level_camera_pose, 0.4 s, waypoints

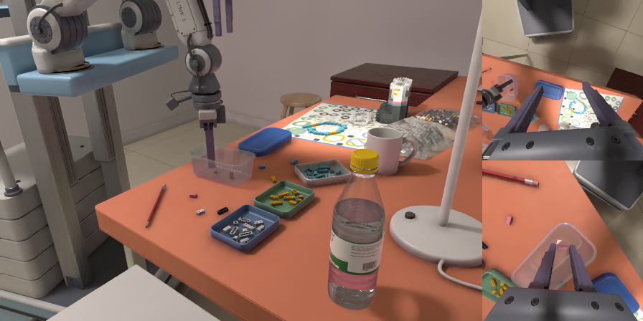R -87 386 862, 0 100 0, -8 0 100, 27. L -54 112 1181, 0 100 0, 32 0 95, 80. Camera 1173, -1 41 91, 100 4 0
R478597466500600500492500600027 L487528545500600500532500595080

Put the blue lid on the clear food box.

R482581472502600498483503598027 L488528569500600500532500595080
